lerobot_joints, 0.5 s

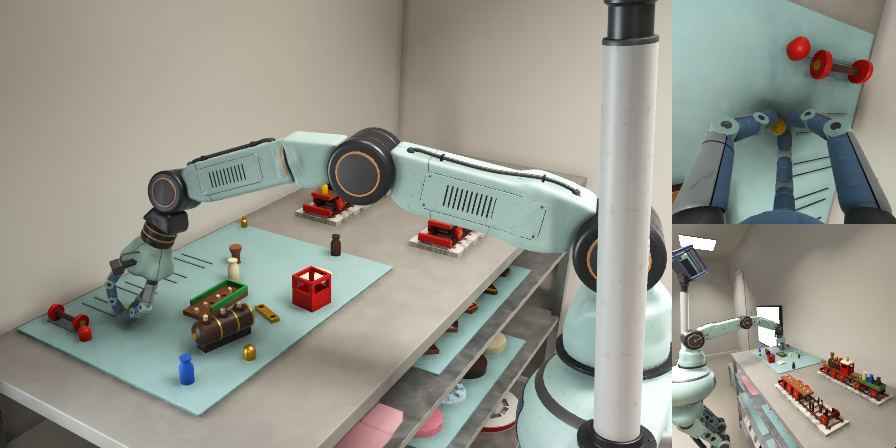R joints -13 66 37 12 48 29, 750 224 31, 33 26 -91, 89 -41 21, 17, tips 0 -17 146, 12 7 145, -15 9 146. Torso joints 286. Base. Camera -183 981 683, 50 -78 -39, -84 -54 1
{"j1.pos": -13.1, "j2.pos": 66.4, "j3.pos": 36.8, "j4.pos": 11.7, "j5.pos": 47.7, "j6.pos": 28.7, "grip.pos": 12, "thumb_x.pos": 0.0, "thumb_y.pos": -17.5, "thumb_z.pos": 145.7, "index_x.pos": 12.0, "index_y.pos": 6.9, "index_z.pos": 145.1, "middle_x.pos": -14.7, "middle_y.pos": 9.4, "middle_z.pos": 146.0, "t1.pos": 286.2, "forward.pos": 0.0, "left.pos": 0.0, "turn_left.pos": 0.0}

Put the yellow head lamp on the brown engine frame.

{"j1.pos": -12.8, "j2.pos": 64.3, "j3.pos": 38.7, "j4.pos": 12.1, "j5.pos": 48.0, "j6.pos": 27.8, "grip.pos": 1, "thumb_x.pos": 0.0, "thumb_y.pos": -14.9, "thumb_z.pos": 145.2, "index_x.pos": 11.5, "index_y.pos": 6.5, "index_z.pos": 144.8, "middle_x.pos": -12.3, "middle_y.pos": 6.3, "middle_z.pos": 145.3, "t1.pos": 286.3, "forward.pos": 0.0, "left.pos": 0.0, "turn_left.pos": 0.0}
